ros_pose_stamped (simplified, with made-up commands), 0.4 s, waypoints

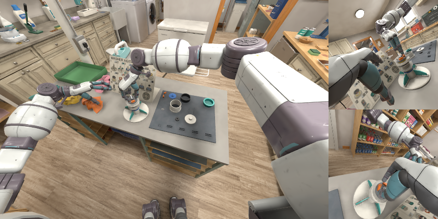R 667 147 186, 0 -3 -100, -31 95 -3, 17, tips 21 32 153, 23 84 155, 9 54 90. L 717 345 175, 22 -55 -80, -31 74 -60, 119, tips 21 14 152, 30 -130 154, 6 -130 154. Base. Head -6 52. Camera 149 -8 701, 61 -7 -79, -11 -99 0
right_pose: {position: {x: 0.6666, y: 0.1471, z: 0.1861}, orientation: {x: 0.159, y: -0.987, z: 0.014, w: 0.001}}
right_gripper: {position: 0.0167}
right_thumb: {thumb_x: 0.0212, thumb_y: 0.0320, thumb_z: 0.1533}
right_index: {index_x: 0.0226, index_y: 0.0840, index_z: 0.1549}
right_middle: {middle_x: 0.0090, middle_y: 0.0542, middle_z: 0.0898}
left_pose: {position: {x: 0.7171, y: 0.3451, z: 0.1747}, orientation: {x: -0.187, y: 0.931, z: -0.308, w: 0.059}}
left_gripper: {position: 0.1190}
left_thumb: {thumb_x: 0.0214, thumb_y: 0.0136, thumb_z: 0.1519}
left_index: {index_x: 0.0299, index_y: -0.1297, index_z: 0.1536}
left_middle: {middle_x: 0.0058, middle_y: -0.1302, middle_z: 0.1545}
base: {forward: 0.0000, left: 0.0000, turn_left: 0.000}
head: {pan: -0.109, tilt: 0.913}

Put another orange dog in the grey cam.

right_pose: {position: {x: 0.7009, y: 0.0931, z: 0.2161}, orientation: {x: 0.099, y: -0.995, z: 0.010, w: 0.000}}
right_gripper: {position: 0.0153}
right_thumb: {thumb_x: 0.0212, thumb_y: 0.0330, thumb_z: 0.1533}
right_index: {index_x: 0.0222, index_y: 0.0839, index_z: 0.1548}
right_middle: {middle_x: 0.0090, middle_y: 0.0542, middle_z: 0.0927}
left_pose: {position: {x: 0.7170, y: 0.3446, z: 0.1751}, orientation: {x: -0.191, y: 0.931, z: -0.304, w: 0.059}}
left_thumb: {thumb_x: 0.0214, thumb_y: 0.0135, thumb_z: 0.1519}
left_index: {index_x: 0.0299, index_y: -0.1296, index_z: 0.1536}
left_middle: {middle_x: 0.0058, middle_y: -0.1301, middle_z: 0.1545}
base: {forward: -0.0006, left: 0.0004, turn_left: 0.000}
